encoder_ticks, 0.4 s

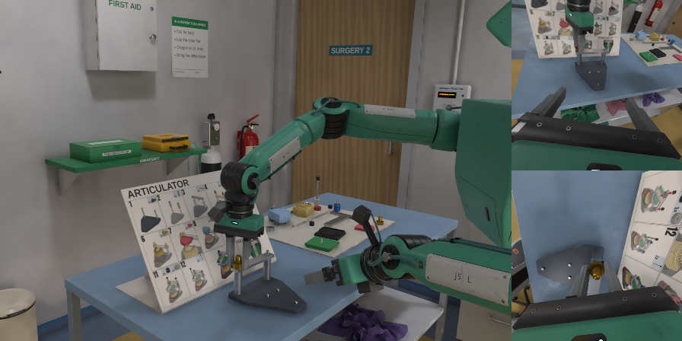R joints 96 3 -116 63 -73 70 164, 684 32 96, 1 -1 -100, 95 -30 1, 28. L joints 47 78 -70 136 59 -20 9, 466 194 156, 50 -71 -50, -82 -57 -1, 110. Torso joints 695. Base. Camera 538 1056 540, 10 -97 -21, -99 -11 3
3137,2077,731,2770,1212,2848,3917,28,2578,2936,1251,3591,2723,1816,2146,110,695,0,0,2048

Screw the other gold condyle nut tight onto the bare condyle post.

3137,2076,730,2770,1212,2848,3921,39,2579,2935,1251,3590,2724,1816,2145,110,695,0,0,2048
